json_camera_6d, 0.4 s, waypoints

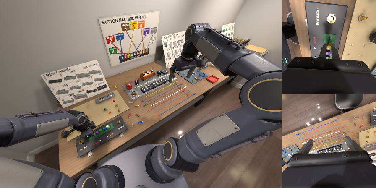R 222 -91 541, 0 66 75, -95 23 -20, 110. L -314 259 614, 0 65 76, -53 -64 55, 15. Base. Camera 704, 0 -66 -75
{"right": {"position": [0.222, -0.091, 0.541], "rotation": [0.309, 0.717, -0.625, -0.951, 0.232, -0.204], "gripper": 0.110}, "left": {"position": [-0.314, 0.259, 0.614], "rotation": [-0.849, 0.397, -0.348, -0.528, -0.643, 0.554], "gripper": 0.015}, "base": [0.000, 0.000, 0.000]}

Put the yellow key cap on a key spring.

{"right": {"position": [0.222, -0.091, 0.541], "rotation": [0.309, 0.717, -0.625, -0.951, 0.232, -0.204], "gripper": 0.110}, "left": {"position": [-0.314, 0.259, 0.614], "rotation": [-0.849, 0.397, -0.348, -0.528, -0.644, 0.554], "gripper": 0.025}, "base": [0.000, 0.000, 0.000]}
